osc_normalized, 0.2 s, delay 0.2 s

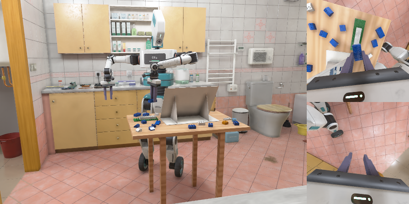R 236 -444 106, 0 0 -100, 83 -55 0, 46. L 459 96 159, -7 -6 -100, -63 -77 9, 31. Base. Camera 2053 667 475, -92 -33 -19, -34 94 -1

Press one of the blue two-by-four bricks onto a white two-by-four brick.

[0.000, 0.000, 0.000, 0.000, 0.000, 0.000, 0.28, 0.089, -0.153, -0.206, 0.001, -0.001, -0.179, 1.00, 0.000, 0.000, 0.000]
